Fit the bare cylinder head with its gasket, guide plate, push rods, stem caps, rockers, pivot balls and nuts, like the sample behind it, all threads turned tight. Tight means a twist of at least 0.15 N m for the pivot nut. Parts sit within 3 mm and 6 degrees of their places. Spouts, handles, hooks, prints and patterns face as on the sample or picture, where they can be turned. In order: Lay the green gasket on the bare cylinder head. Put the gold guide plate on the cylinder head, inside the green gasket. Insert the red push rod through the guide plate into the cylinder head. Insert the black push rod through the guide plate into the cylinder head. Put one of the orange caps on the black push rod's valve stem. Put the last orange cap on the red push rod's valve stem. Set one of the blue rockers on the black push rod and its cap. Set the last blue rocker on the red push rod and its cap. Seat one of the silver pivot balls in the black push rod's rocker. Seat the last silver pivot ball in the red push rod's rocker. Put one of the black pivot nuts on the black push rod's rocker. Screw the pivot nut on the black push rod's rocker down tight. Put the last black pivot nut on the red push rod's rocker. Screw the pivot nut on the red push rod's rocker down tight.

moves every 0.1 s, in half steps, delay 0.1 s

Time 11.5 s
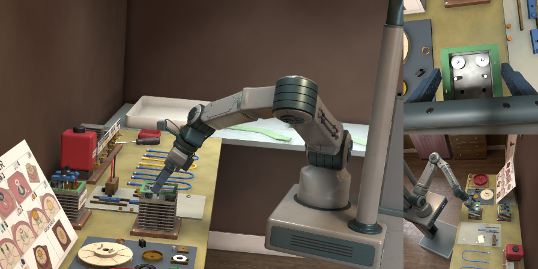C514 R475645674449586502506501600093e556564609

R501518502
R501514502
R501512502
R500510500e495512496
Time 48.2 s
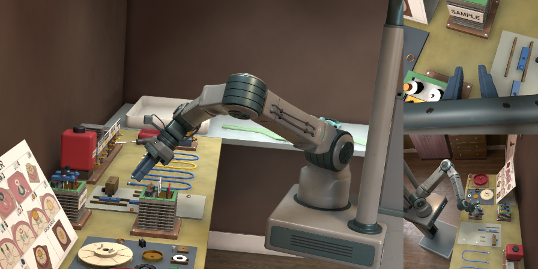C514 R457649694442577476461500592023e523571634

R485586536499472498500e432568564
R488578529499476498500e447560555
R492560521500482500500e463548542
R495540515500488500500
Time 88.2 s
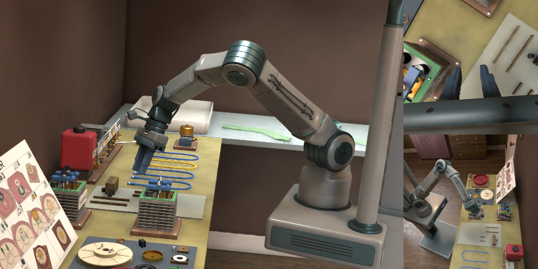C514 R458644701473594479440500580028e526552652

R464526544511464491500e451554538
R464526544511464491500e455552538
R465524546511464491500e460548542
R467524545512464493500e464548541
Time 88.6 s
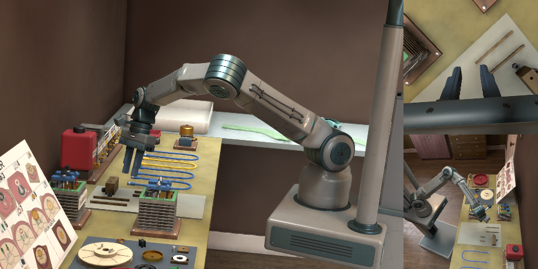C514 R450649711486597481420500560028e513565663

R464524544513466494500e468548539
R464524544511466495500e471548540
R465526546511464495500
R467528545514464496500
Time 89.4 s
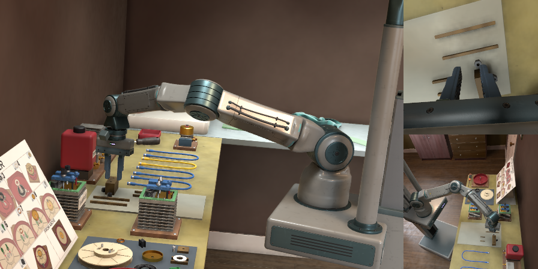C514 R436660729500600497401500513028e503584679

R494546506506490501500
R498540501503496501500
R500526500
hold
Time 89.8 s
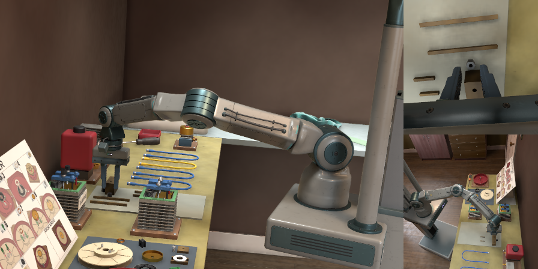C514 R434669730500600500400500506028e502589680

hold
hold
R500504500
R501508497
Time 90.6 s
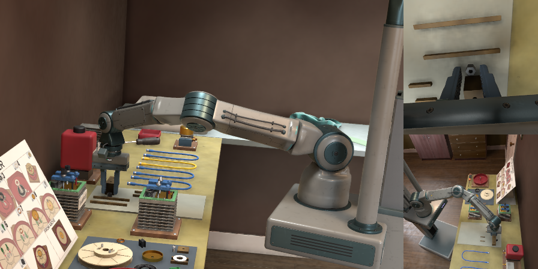C514 R434673730500600500400500506028e502591679

R499506498
hold
R500500500500500500482
hold
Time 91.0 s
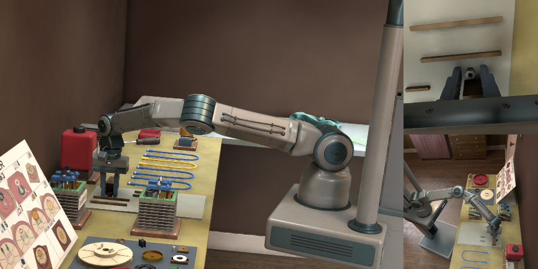C514 R434674730500600500400500506028e502592679

hold
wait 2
R501500502500500500494
hold
R500500500500500500504
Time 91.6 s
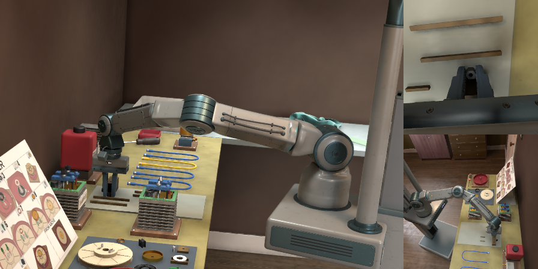C514 R434674730500600500400500506015e502592679

hold
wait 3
R501488502
R501472502
R500452500
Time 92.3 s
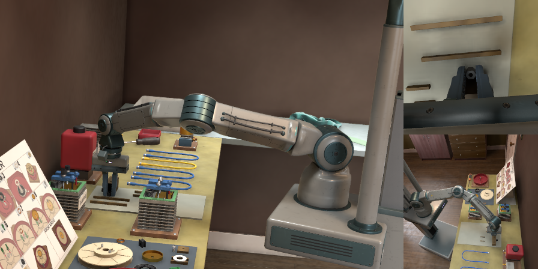C514 R434672730500600500400500506015e502590679

R501442497500498500500
R506446491500486500500
R513458483500472500500
R519470474500464500500e511466469
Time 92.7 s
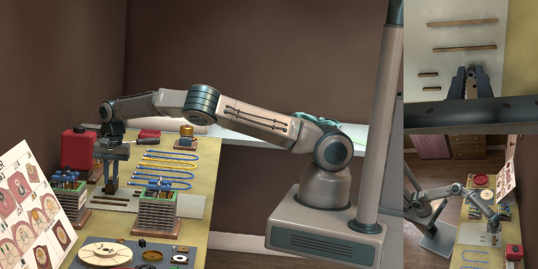C514 R436661728500600500400500496015e504583677

R521476470500462500500e513470464
R524478466500460500500
R524480466499460498500
R524480466499460498500
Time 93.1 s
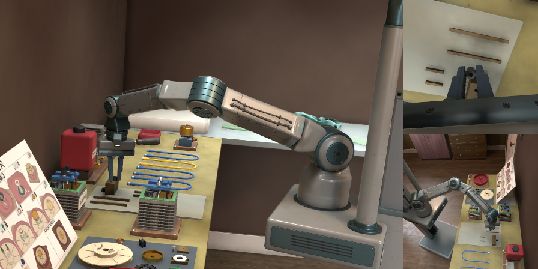C514 R440657721500600500405500469015e507576669

R524480466500462500500
R524480464500460500500
R525480465500460500500
R524480466500460500500
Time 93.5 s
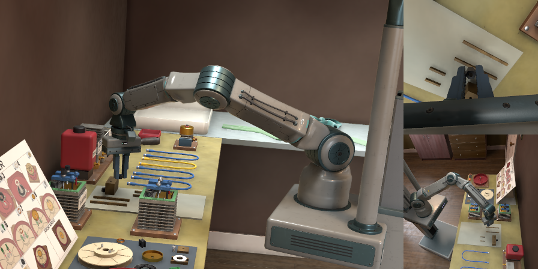C514 R445653714499600500418500443015e512568664

R524480466500462500500e524470471
R524480466500462500500
R524480466501460497500
R524478466499460498500
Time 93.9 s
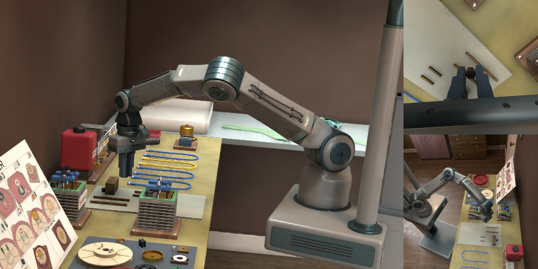C514 R450649708500600500436500423015e517561659

R525480465500462500500
R525480465500462500500
R524480466500460500500
R524480466500460500500
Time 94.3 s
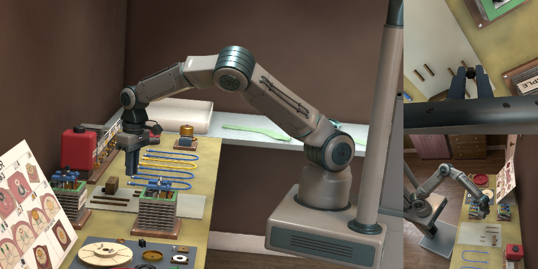C514 R455645701500600500457500410015e522555656

R524480466500460500500e530470484
R524480464500460500500
R524480466500462500500
R525480468499462498500
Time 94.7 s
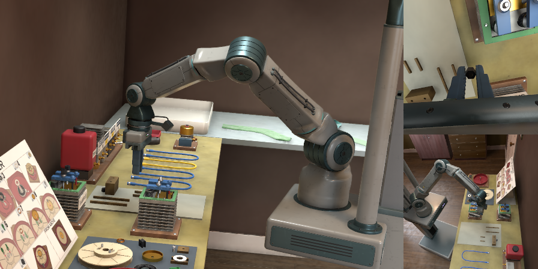C514 R460641693499600500488500401015e530547653

R525480468499460498500
R524480466500460500500
R523478465500460500500
R525478465500462500500e535474492
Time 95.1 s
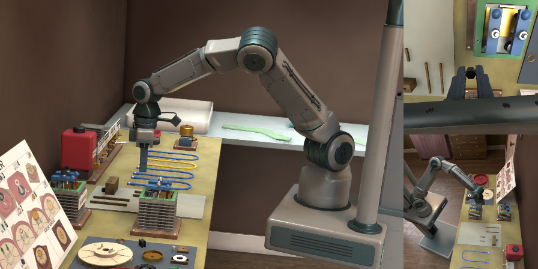C514 R465637686499600500516500401015e537540653

R524480466500462500500
R524482466500460500500
R524480466500460500500
R525480468500462500500
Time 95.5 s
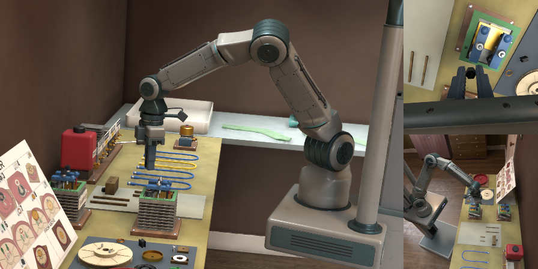C514 R470633680499600500543501410015e544535652

R524482466500460500500
R522488467499460498500
R521496470499460498500
R519512474500462500500e513492499
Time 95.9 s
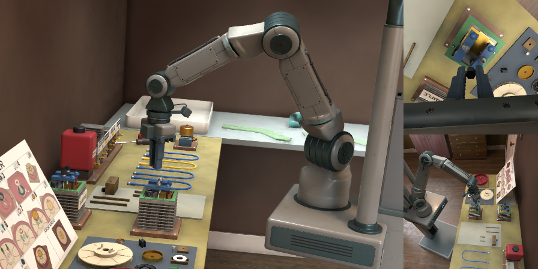C514 R474630673499600500564500423015e549531654

R515526479500462500500e505498497
R510530486500470500500e496504498
R506526494500480500500
R503514498498490501500
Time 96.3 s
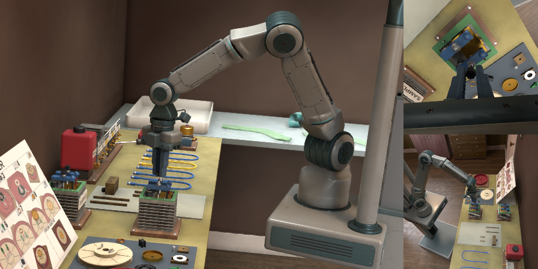C514 R477635670499600500581501441015e550531653

R502506499
hold
hold
R500504500
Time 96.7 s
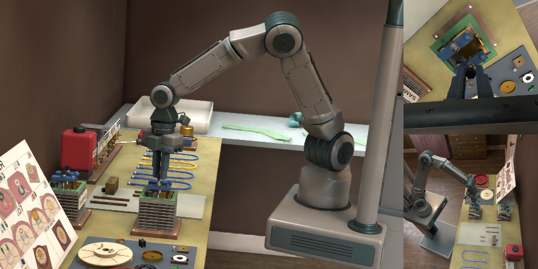C514 R477636669499600499582501443015e550530654

R498510501
R498512501
R500508500
R500506500
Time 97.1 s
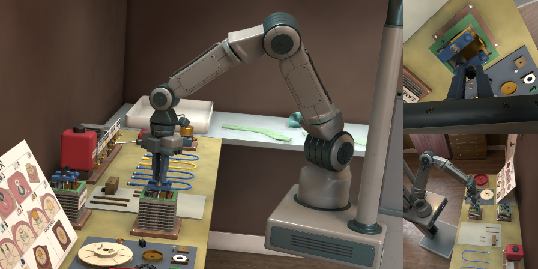C514 R477638670499600499582501443015e549531654

R500506500
hold
hold
R500502500500528500500
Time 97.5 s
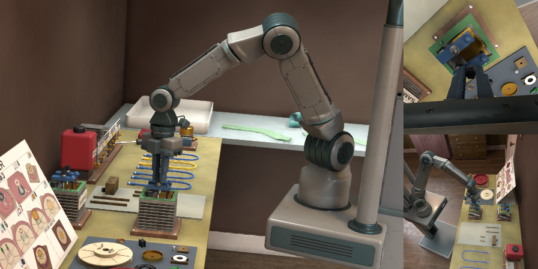C514 R477639670499600499582501442015e549531653

R500502500500562500500
R500502500500592500500e498516463
R500502500499608498500
R500502500500616500500
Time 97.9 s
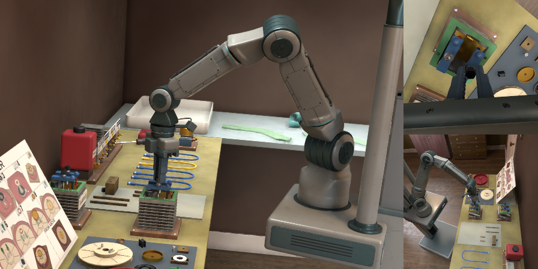C514 R477639670499600499547500412015e549533650

R498502501500620500500e496526453
R498502501500620500500
R498502501500620500500e495534451
R498502501500618500500
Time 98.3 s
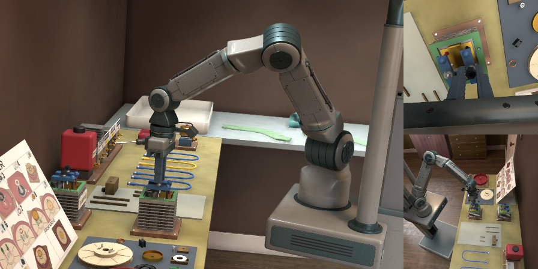C514 R477639669499600499457499410015e548539638

R499500503500620500500
R499500503500620500500e495538454
R499500503500618500500
R499500503500618500500e493544455
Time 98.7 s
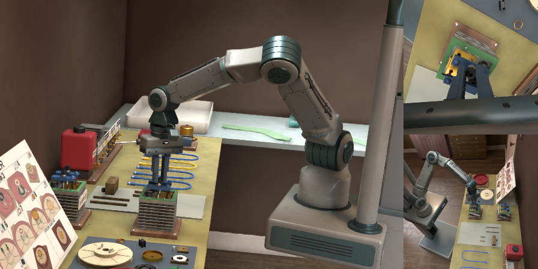C514 R477639669499600499404499471015e548546629

R500500504500618500500
R500500504500618500500
R502500503500618500500e492546465
R502500503502618499500
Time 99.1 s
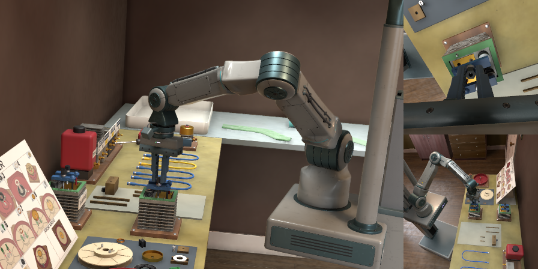C514 R477639669499600499414499551015e546555622

R502500503502618499500
R502500503500620500500e492546472
R504500502500620500500
R504500502501618497500e491546475
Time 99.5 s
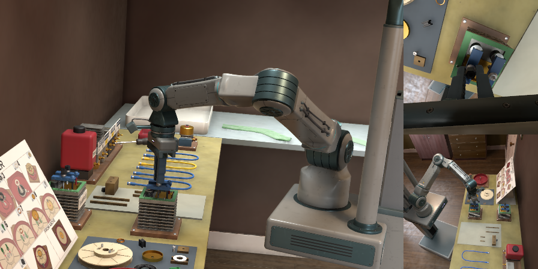C514 R477639669498600499481500598015e545564616

R504500502499614498500
R504500502499602498500e492538484
R504500502499582498500
R503500501500548500500
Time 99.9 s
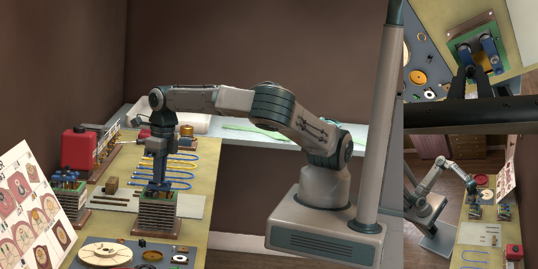C514 R477639669499600499550501587015e543572612

R503500501500518500511
hold
R503500501499500498500
hold
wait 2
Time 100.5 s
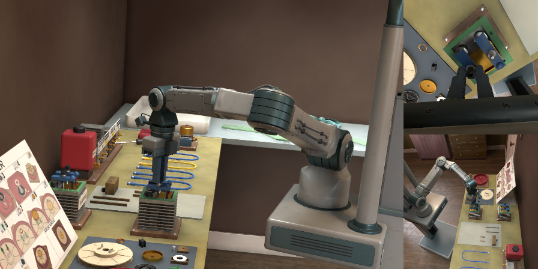C514 R477639670499600499558501582015e543572612

R503500501
hold
R500500500500494500500
R500500500500468500500
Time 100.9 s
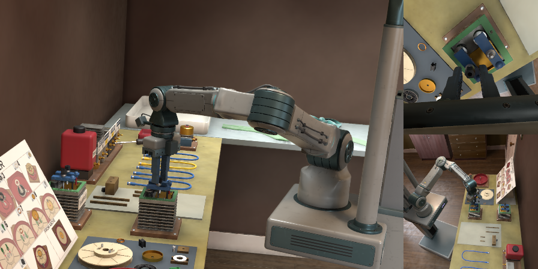C514 R477639670499600499556501583026e543572612

R500498500500438500500e504482507
R501498502500410500500
R501500502500392500500
R500500500500384500500e507460519
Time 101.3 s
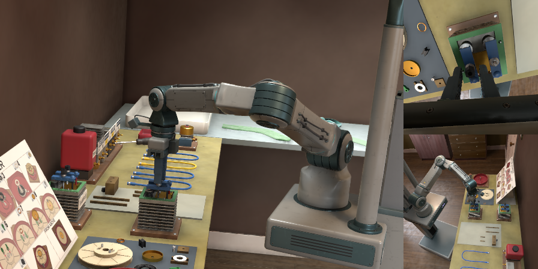C514 R477639670499600499502501600026e544566615

R500500500500382500500
R500500500500382500500e507462522
R498498501498382501500
R499498503500382500500e506458529
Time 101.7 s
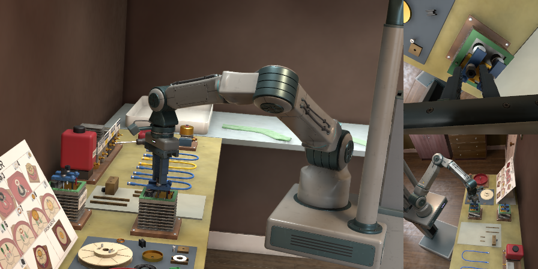C514 R477639670499600499428500569026e546558620

R500500500500382500500
R500500500500382500500e509460532
R500500500498382501500
R500500500500382500500e504462537
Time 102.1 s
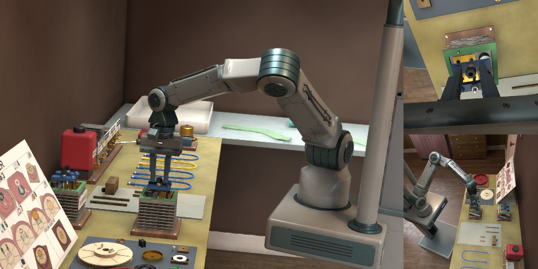C514 R477639670499600499400499492026e547549627

R500500500500382500500
R500500500500382500500e504464540
R501498502500382500500
R500498500500382500500e503468543
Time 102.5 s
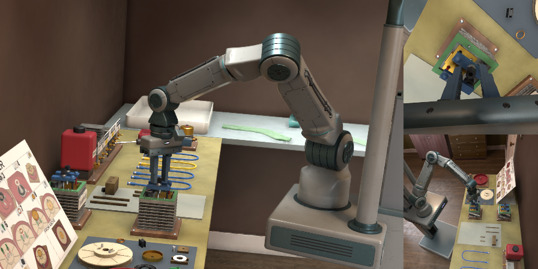C514 R477639670499600500439499421026e548541636

R500500500500382500500
R500500500500384500500e500474542
R500500500500384500500
R500500500500382500500e502478541
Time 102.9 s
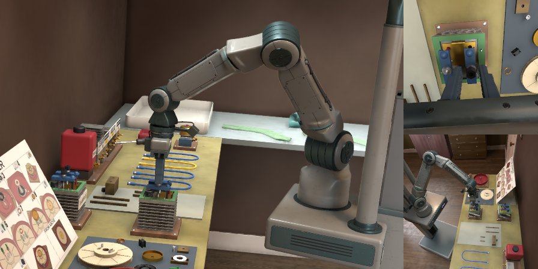C514 R477639670499600500517500401026e548535645

R500500500500384500500
R500500500500398500500
R502498499500418500500e501488528
R500498500500450500500
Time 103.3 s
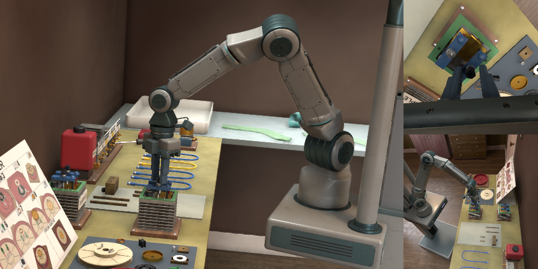C514 R477639670499600500578501437026e549532652

hold
R500500500
hold
R502500499500500500483
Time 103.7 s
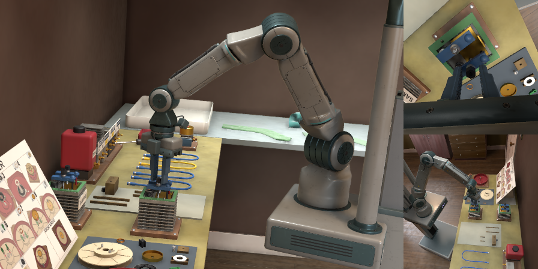C514 R477639670499600500583501444026e549532653

R500500500
hold
hold
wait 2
R500500500500532500500
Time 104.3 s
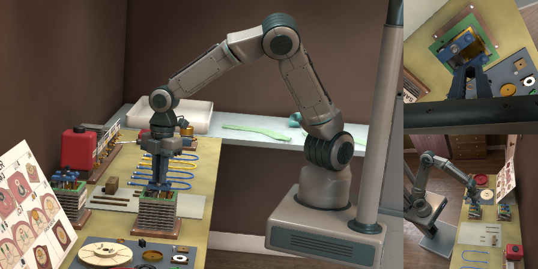C514 R477639670499600500583501445013e549532653

R500500500500568500500
R500500500500596500500e499516465
R500500500500608500500
R500500500500616500500e499524453
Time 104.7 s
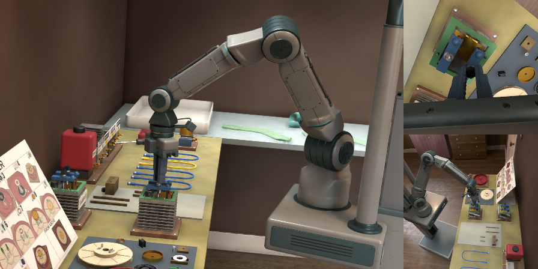C514 R477639670499600500537500407013e549534647

R501500502500618500500
R501500502500618500500e496528453
R501500502500618500500
R501500502500618500500e496534453
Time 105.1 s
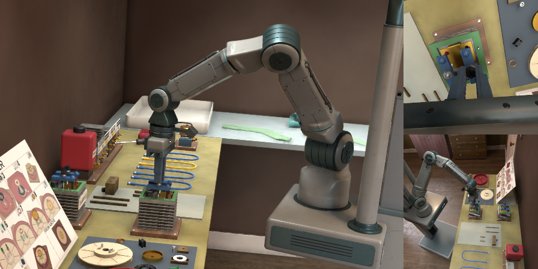C514 R477639670499600500456499410013e548540638

R501500502500618500500
R501500502500618500500
R501500502500618500500e494540457
R501500502500616500500
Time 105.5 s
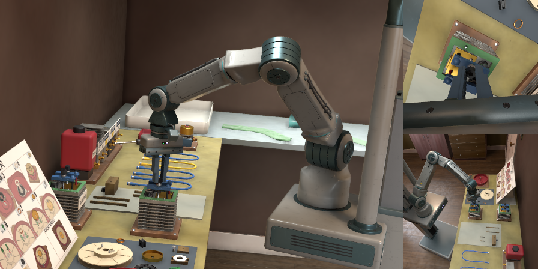C514 R477639670499600499404499472013e547547629

R501500502500616500500
R501500502500618500500e493546462
R501500502502618499500
R501500502502618499500
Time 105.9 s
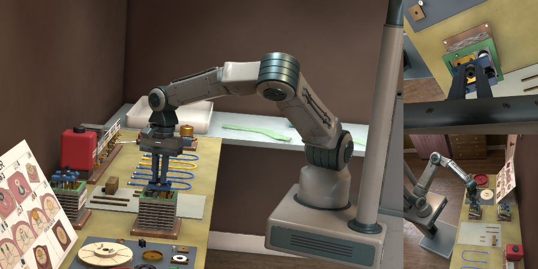C514 R477639669499600499415500552013e546556621

R501500502500618500500e494544471
R501500502500618500500
R501500502502618499500e493546474
R503500501502618499500
